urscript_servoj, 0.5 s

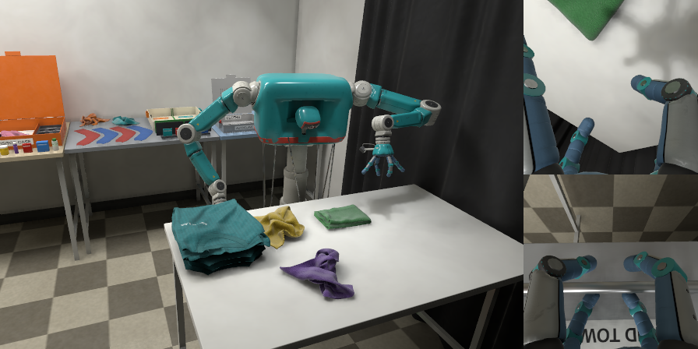R joints -9 56 -60 94 -48 -24 58, 239 -372 681, 62 15 -77, 37 80 46, 43, tips 0 -29 122, 27 0 123, 0 28 122, -28 0 122. L joints 39 73 -53 141 53 -83 82, 353 291 998, 34 1 -94, -93 -12 -34, 60, tips 0 37 123, 95 0 110, 0 -37 123, -95 0 110. Torso joints 555. Base. Camera 1773 -472 1615, -91 15 -39, 15 99 3
servoj([-0.1649, 0.9820, -1.0400, 1.6338, -0.8442, -0.4132, 1.0175]) # right
rq_move(168) # right
set_thumb([0.000, -0.029, 0.122]) # right
set_index([0.027, 0.000, 0.123]) # right
set_middle([0.000, 0.028, 0.122]) # right
set_ring([-0.028, 0.000, 0.122]) # right
servoj([0.6893, 1.2755, -0.9204, 2.4548, 0.9240, -1.4551, 1.4238]) # left
rq_move(134) # left
set_thumb([0.000, 0.037, 0.123]) # left
set_index([0.095, 0.000, 0.110]) # left
set_middle([0.000, -0.037, 0.123]) # left
set_ring([-0.095, 0.000, 0.110]) # left
set_torso([0.555])
set_base([0.000, 0.000, 0.0000])

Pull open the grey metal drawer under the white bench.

servoj([-0.1656, 0.9823, -1.0396, 1.6343, -0.8451, -0.4131, 1.0181]) # right
rq_move(217) # right
set_thumb([0.000, -0.016, 0.118]) # right
set_index([0.008, 0.000, 0.116]) # right
set_middle([0.000, 0.009, 0.116]) # right
set_ring([-0.009, 0.000, 0.116]) # right
servoj([0.6893, 1.2756, -0.9204, 2.4557, 0.9238, -1.4558, 1.4245]) # left
rq_move(133) # left
set_index([0.097, 0.000, 0.108]) # left
set_ring([-0.097, 0.000, 0.109]) # left
set_base([0.000, 0.000, 0.0001])
